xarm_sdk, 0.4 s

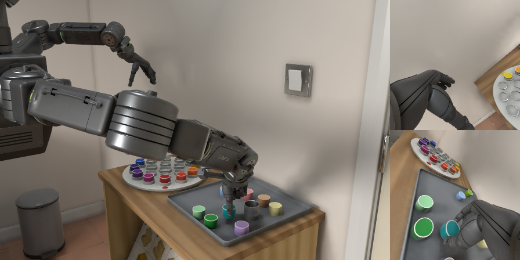R 483 -351 47, 0 0 -100, 64 77 0, 18, tips 12 18 105, 12 59 105, 5 37 57, -8 34 52, -17 33 47. L 535 215 304, 0 0 -100, -100 0 0, 81, tips 13 10 103, 18 -89 104, 3 -90 105, -11 -90 102, -24 -88 86. Base. Camera -52 -960 481, 55 79 -27, 82 -58 -1
right.set_servo_cartesian([482.8, -351.4, 46.9, -179.9, -0.1, 140.1])
right.set_gripper_position(185)
right.move_thumb(12.3, 18.0, 104.6)
right.move_index(12.3, 59.3, 105.4)
right.move_middle(5.0, 36.9, 57.3)
right.move_ring(-7.9, 33.7, 51.6)
right.move_little(-17.1, 32.6, 46.6)
left.set_servo_cartesian([535.3, 214.6, 303.8, 179.9, 0.1, -90.0])
left.set_gripper_position(850)
left.move_thumb(12.6, 10.3, 103.3)
left.move_index(17.7, -89.0, 104.3)
left.move_middle(3.3, -89.5, 105.2)
left.move_ring(-10.5, -90.1, 102.1)
left.move_little(-23.6, -87.9, 85.7)
base.move(0.0, 0.0, 0.0)

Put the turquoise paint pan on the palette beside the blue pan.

right.set_servo_cartesian([490.8, -253.8, 69.8, -179.9, -0.1, 142.9])
right.set_gripper_position(27)
right.move_thumb(12.9, 30.9, 102.3)
right.move_index(13.8, 46.6, 102.5)
right.move_middle(5.0, 36.9, 53.7)
right.move_ring(-8.8, 33.6, 48.7)
right.move_little(-17.2, 32.7, 44.1)
left.set_servo_cartesian([535.4, 214.7, 303.8, 179.9, 0.0, -90.0])
base.move(-0.2, -0.2, 0.0)
